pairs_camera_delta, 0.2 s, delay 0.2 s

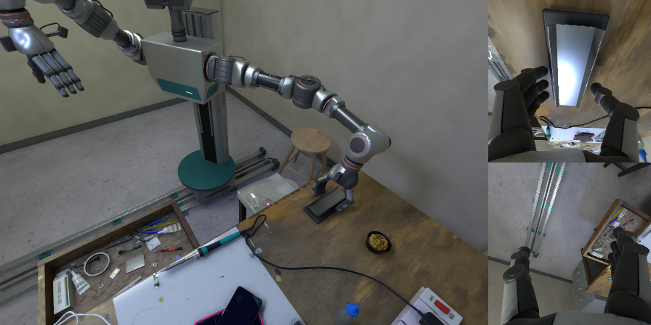R -550 -232 641, -1 72 69, 89 32 -32, 126, tips 0 -75 145, 23 74 147, 0 74 147, -23 74 147. L 305 131 786, -23 79 56, 55 58 -60, 68, tips 0 44 145, 23 -42 147, 0 -42 147, -23 -42 147. Base. Camera 1437, 1 -72 -69

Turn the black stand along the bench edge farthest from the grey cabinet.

L: position x=+0 y=+2 z=+4 grip=-10 thumb thumb_x=+0 thumb_y=-5 thumb_z=+0 index index_x=+0 index_y=+5 index_z=+0 middle middle_x=+0 middle_y=+5 middle_z=+0 ring ring_x=+0 ring_y=+5 ring_z=+0 | base forward=+0 left=+0 turn_left=+0.0
